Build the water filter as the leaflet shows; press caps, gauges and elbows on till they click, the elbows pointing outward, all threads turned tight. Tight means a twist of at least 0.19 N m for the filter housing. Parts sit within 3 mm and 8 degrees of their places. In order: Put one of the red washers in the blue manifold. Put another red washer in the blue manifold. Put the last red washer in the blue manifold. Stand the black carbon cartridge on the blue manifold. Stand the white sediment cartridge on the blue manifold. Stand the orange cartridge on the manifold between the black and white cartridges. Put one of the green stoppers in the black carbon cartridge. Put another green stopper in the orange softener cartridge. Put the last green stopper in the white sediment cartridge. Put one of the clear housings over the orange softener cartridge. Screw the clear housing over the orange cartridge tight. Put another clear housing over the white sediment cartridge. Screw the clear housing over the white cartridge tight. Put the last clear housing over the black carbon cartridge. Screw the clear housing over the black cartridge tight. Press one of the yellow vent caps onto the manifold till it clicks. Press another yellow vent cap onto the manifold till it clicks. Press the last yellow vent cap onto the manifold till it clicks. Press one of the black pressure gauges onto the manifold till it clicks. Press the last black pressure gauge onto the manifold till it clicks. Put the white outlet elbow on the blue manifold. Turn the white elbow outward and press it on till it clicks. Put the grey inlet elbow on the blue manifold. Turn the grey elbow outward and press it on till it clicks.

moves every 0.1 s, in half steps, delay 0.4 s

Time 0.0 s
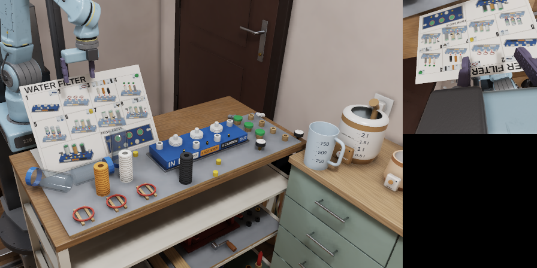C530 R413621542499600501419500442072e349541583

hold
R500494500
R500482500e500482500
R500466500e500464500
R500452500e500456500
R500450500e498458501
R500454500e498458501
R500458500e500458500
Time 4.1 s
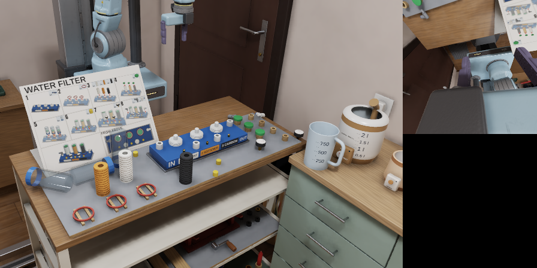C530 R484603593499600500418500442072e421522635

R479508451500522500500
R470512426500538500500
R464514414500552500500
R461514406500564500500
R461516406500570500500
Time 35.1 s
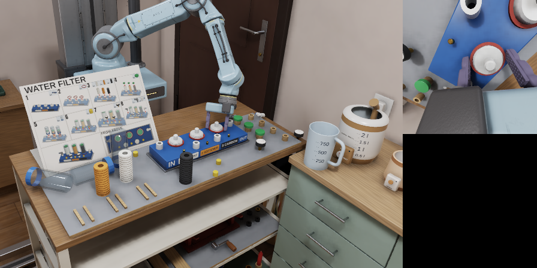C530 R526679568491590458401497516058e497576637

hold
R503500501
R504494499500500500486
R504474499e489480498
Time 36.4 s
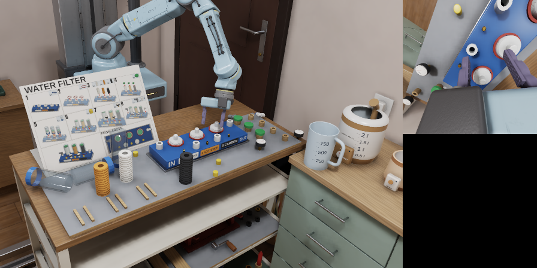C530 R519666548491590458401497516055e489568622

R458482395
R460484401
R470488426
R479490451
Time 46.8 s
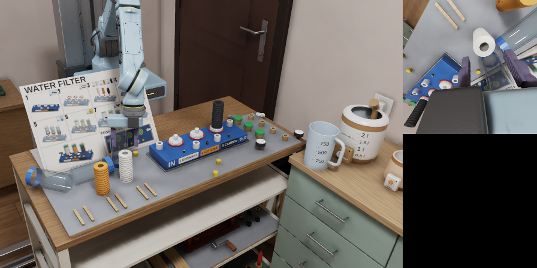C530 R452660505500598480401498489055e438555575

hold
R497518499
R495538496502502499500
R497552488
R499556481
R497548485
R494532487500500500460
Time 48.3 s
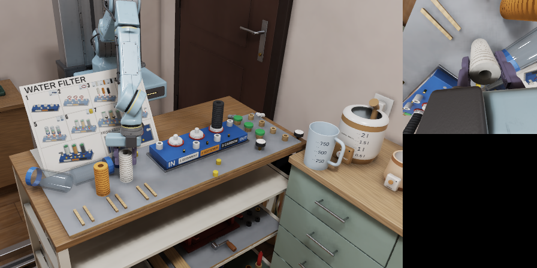C530 R451675501501598480401499490041e439565567

R528444534500494500500
R548446557500492500500
R562452574500488500500
R566458581500486500500
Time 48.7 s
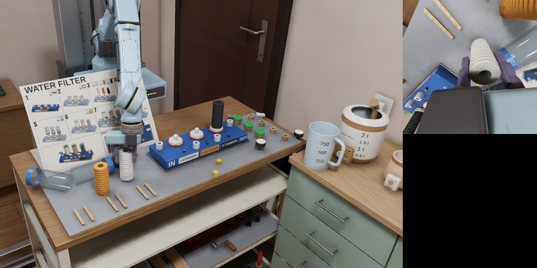C530 R451670502501598480401499489041e438562569

R570462583502484499500
R571464585502484499500
R570464583500484500500
R568466582500486500500
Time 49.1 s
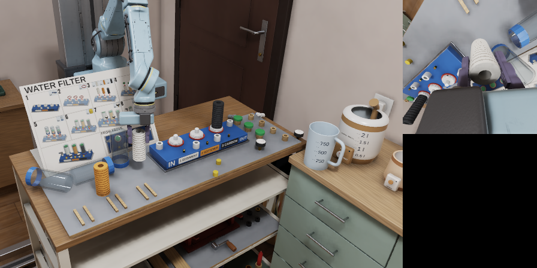C530 R463659517503598480402499481041e443551582

R564476577501488502500
R557490567501490502500
R536512543500494500500
R516526520
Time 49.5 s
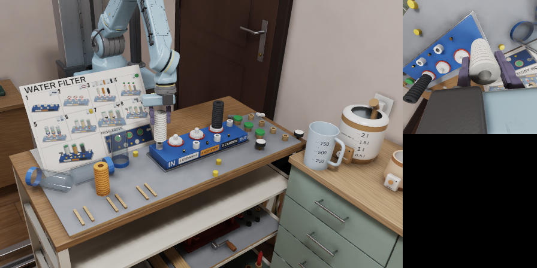C530 R479651535505598481405499470041e448543596

R505520504
hold
hold
hold
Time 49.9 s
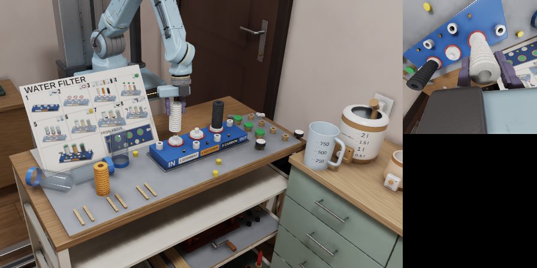C530 R487653545506598481406499465041e453543601

hold
hold
hold
R500502500
R499506498
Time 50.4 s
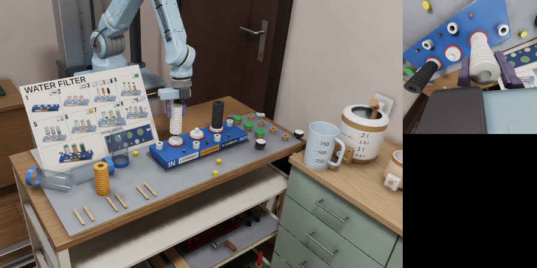C530 R487654545506598481406499465041e453543601

R501510497
R501512494499500498500
R501510497
R500510500
R500510500
R500510500
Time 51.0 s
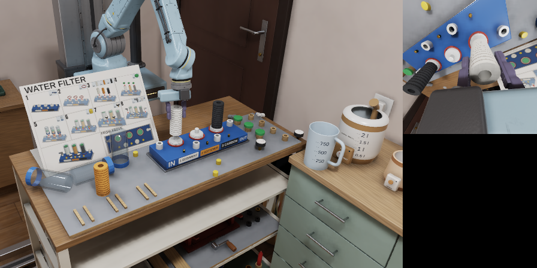C530 R488656545506598481406499465041e454544600

R500510500
R500510500
R500510500
R500510500
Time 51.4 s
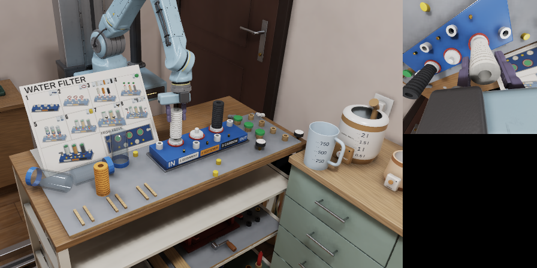C530 R487658544507598481406499465041e454545599

R500510500
R500510500
R500506500
hold
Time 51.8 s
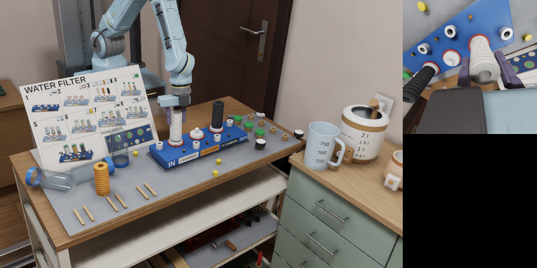C530 R488660544507598481406499465041e455547598

hold
R500504500500498500511
hold
R500502500
hold
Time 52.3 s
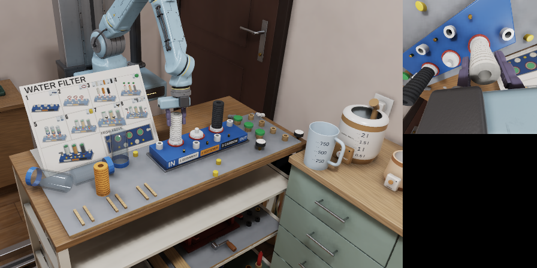C530 R487661544506598481406499465041e456547597

hold
R503498501
R505490504
R503470505
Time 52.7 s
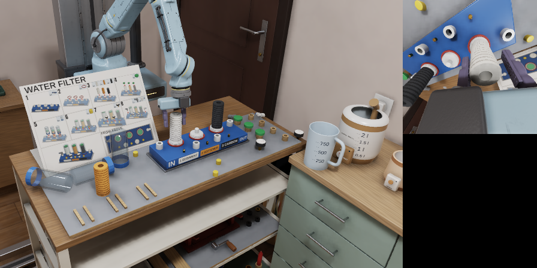C530 R487662544507598481407499465052e456547597

R497448502500502500503
R486430493500504500500
R473428477502508499500
R453460448503516501500
R436500423503524501500
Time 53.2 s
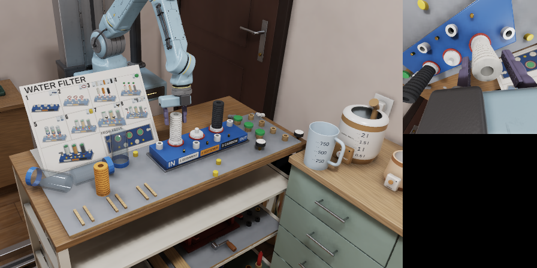C530 R488657545507598481406499465052e454544600

R432522410501530502500
R430524410501534502500
R432526413500536500500
R431526412500538500500
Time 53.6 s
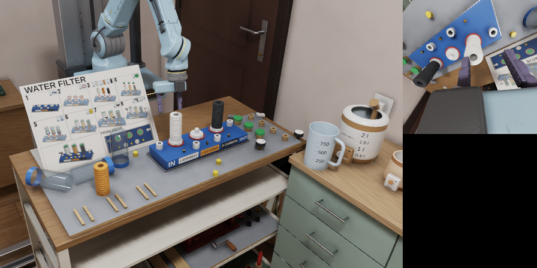C530 R480646537505598481404500474055e447542598

R430526410500538500500
R434526412500536500500
R431526412498536501500
R433524415498532501500
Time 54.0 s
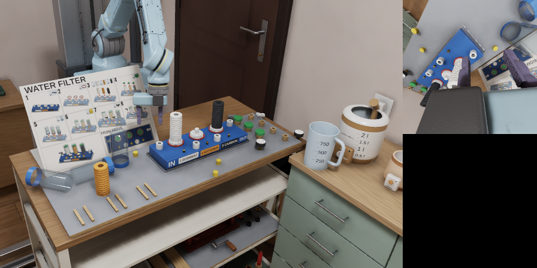C530 R465652518499598481400499499055e446550586

R439522420498526501500
R445520429497520499500
R459516446497514499500
R472510466498508501500
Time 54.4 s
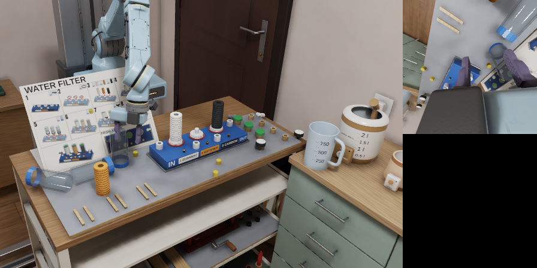C530 R450657499494598482404499527055e444561572

R487504485
hold
hold
hold
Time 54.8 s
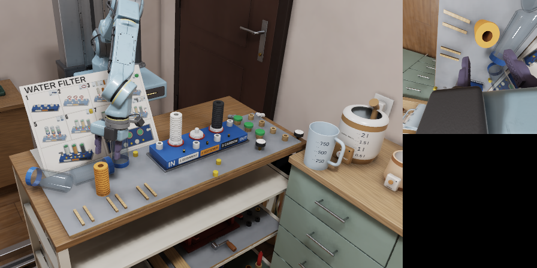C530 R439661485491598482408499540055e440570564

hold
hold
hold
R496516498
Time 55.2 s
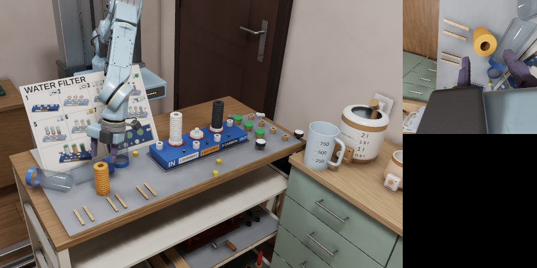C530 R438661484491598482408499540055e440570564

R492534496501502497500
R491550490
R490554485
R489546488
R488530493500500500460
R492512498500500500460
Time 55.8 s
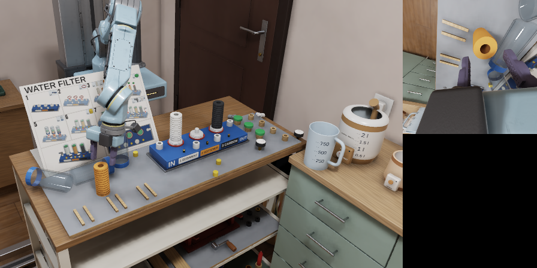C530 R437666483492598482409499541055e439574561

R497504499500500500460
R500500500500500500460
R500500500500500500490
R500500500500500500490
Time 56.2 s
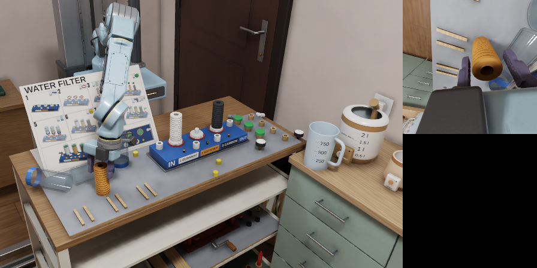C530 R435675481492598483409499541051e438579558

R503496501500500500490
R505476504
R511452512500498500500
R528436534500492500500
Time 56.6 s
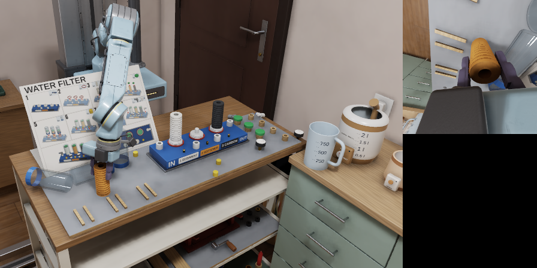C530 R435675481491598482409499541041e438579558

R549430554500488500500
R562434571500486500500
R569442577503486501500
R571444580503484501500
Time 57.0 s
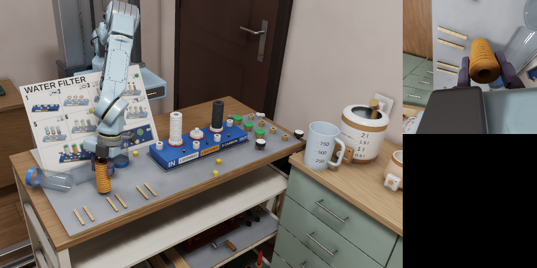C530 R437668483492598482408500540041e439571563

R571446580503480501500
R571446580502480499500
R573446579502480499500
R571444580500478500500
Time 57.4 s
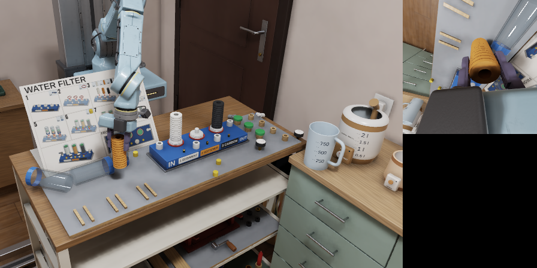C530 R450655498494598482405500530041e445557577

R571444580500476500500
R571446580501478502500
R571446577501478502500
R571446577500478500500
